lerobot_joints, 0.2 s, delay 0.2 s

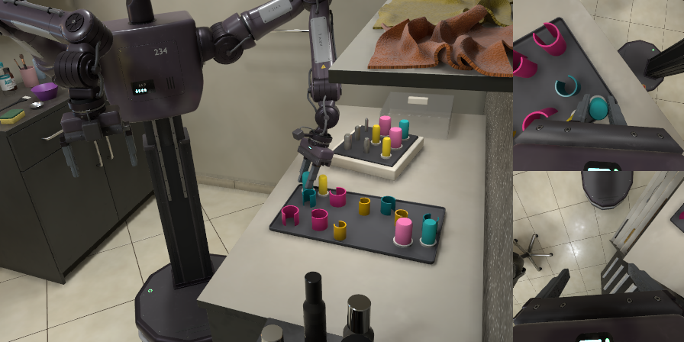R joints 136 17 -129 82 -75 46 146, 539 -133 328, 0 0 -100, 0 100 0, 110. L joints -15 117 -35 118 -19 22 -140, 319 381 43, 9 -39 -92, -98 -22 0, 31. Torso joints 767. Base. Camera 1476 4 780, -85 17 -49, 24 97 -9
{"right_j1.pos": 135.8, "right_j2.pos": 17.0, "right_j3.pos": -128.6, "right_j4.pos": 82.4, "right_j5.pos": -75.2, "right_j6.pos": 45.6, "right_j7.pos": 146.2, "right_grip.pos": 100, "left_j1.pos": -15.0, "left_j2.pos": 116.9, "left_j3.pos": -34.9, "left_j4.pos": 117.6, "left_j5.pos": -19.0, "left_j6.pos": 21.6, "left_j7.pos": -139.8, "left_grip.pos": 28, "t1.pos": 766.5, "forward.pos": 0.0, "left.pos": 0.0, "turn_left.pos": 0.0}

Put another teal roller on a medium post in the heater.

{"right_j1.pos": 135.8, "right_j2.pos": 17.0, "right_j3.pos": -128.6, "right_j4.pos": 82.4, "right_j5.pos": -75.2, "right_j6.pos": 45.5, "right_j7.pos": 146.2, "right_grip.pos": 100, "left_j1.pos": -14.0, "left_j2.pos": 117.9, "left_j3.pos": -35.5, "left_j4.pos": 118.4, "left_j5.pos": -18.9, "left_j6.pos": 21.7, "left_j7.pos": -139.2, "left_grip.pos": 24, "t1.pos": 766.7, "forward.pos": 0.0, "left.pos": 0.0, "turn_left.pos": 0.0}
